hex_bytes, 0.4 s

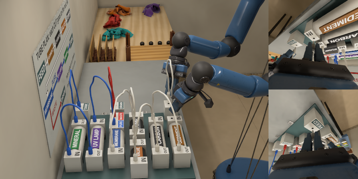R 131 726 1296, -23 87 -44, 88 -1 -48, 13. L 138 724 1163, -36 87 34, -69 0 -73, 13. Base. Camera 848, -1 48 88, 100 3 0

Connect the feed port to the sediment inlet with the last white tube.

8607FA8B1800800800FFF8718068B381880A7F2FEC800800800
